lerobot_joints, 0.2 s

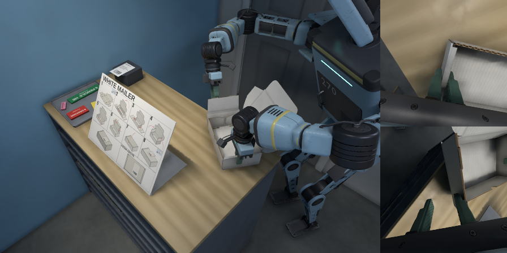R joints 115 53 -91 97 107 -69 -136, 534 -215 108, 2 44 -90, 6 90 44, 40. L joints 126 19 -114 86 -79 70 59, 541 89 48, 0 0 -100, -8 -100 0, 9. Torso joints 405. Base. Camera 863 635 836, -17 -69 -71, -97 26 -2
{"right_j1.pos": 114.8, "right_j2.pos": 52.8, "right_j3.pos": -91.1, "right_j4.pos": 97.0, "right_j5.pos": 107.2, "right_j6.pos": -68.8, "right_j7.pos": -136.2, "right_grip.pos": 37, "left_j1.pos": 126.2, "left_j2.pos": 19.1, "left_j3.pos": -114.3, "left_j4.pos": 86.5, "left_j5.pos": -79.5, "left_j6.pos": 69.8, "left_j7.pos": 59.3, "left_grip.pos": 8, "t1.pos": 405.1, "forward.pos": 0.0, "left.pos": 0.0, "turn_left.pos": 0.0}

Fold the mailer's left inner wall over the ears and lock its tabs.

{"right_j1.pos": 111.2, "right_j2.pos": 51.7, "right_j3.pos": -88.7, "right_j4.pos": 95.9, "right_j5.pos": 109.7, "right_j6.pos": -64.4, "right_j7.pos": -138.1, "right_grip.pos": 61, "left_j1.pos": 126.2, "left_j2.pos": 19.1, "left_j3.pos": -114.2, "left_j4.pos": 86.5, "left_j5.pos": -79.5, "left_j6.pos": 69.7, "left_j7.pos": 59.0, "left_grip.pos": 0, "t1.pos": 405.0, "forward.pos": 0.0, "left.pos": 0.0, "turn_left.pos": 0.0}
